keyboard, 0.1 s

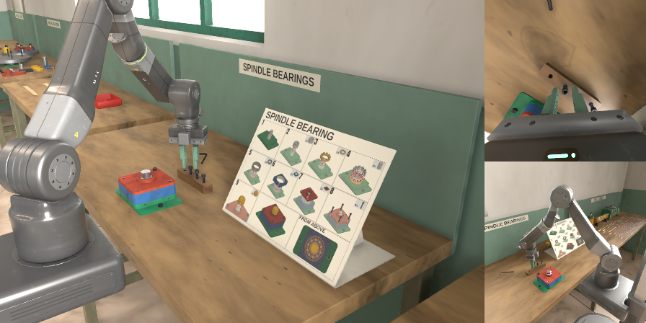R -169 515 1296, 0 100 0, 97 0 -22, 26. Base. Camera 576, -1 37 93, 100 2 0

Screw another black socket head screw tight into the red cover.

> x26
